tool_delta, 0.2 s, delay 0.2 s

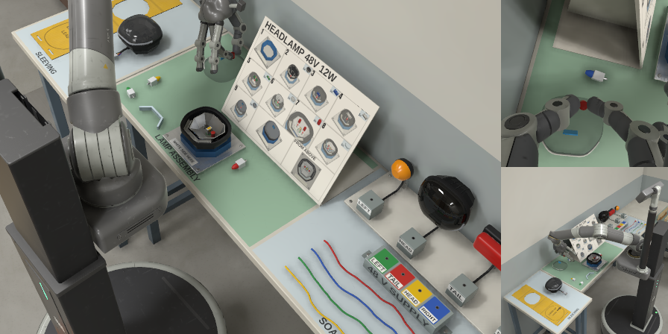R -36 1217 1438, 28 91 -30, -66 -4 -75, 7, tips 0 -18 176, 30 103 172, 0 13 178, -30 104 172. Camera 1322, 1 77 64, 100 -1 0

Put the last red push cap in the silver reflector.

R534609502487499522493t500508497i500492504m500488495r500492504
